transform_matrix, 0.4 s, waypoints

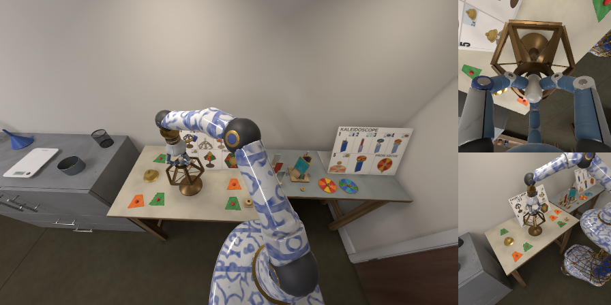R 470 399 235, -1 0 -100, -100 -6 1, 20, tips 0 -19 132, 15 8 132, -15 9 132. Base. Camera 18 154 833, 66 2 -75, 3 -100 0
matrix: 0.056 -0.998 -0.007 0.470 -0.998 -0.056 -0.002 0.399 0.002 0.007 -1.000 0.235; gripper: 0.020; thumb: 0.000 -0.019 0.132; index: 0.015 0.008 0.132; middle: -0.015 0.009 0.132
base: 0.000 0.000 0.000

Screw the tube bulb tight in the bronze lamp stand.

matrix: -0.770 -0.638 -0.006 0.470 -0.638 0.770 -0.004 0.401 0.007 0.001 -1.000 0.235; gripper: 0.005; thumb: 0.000 -0.012 0.128; index: 0.006 0.003 0.126; middle: -0.006 0.003 0.125
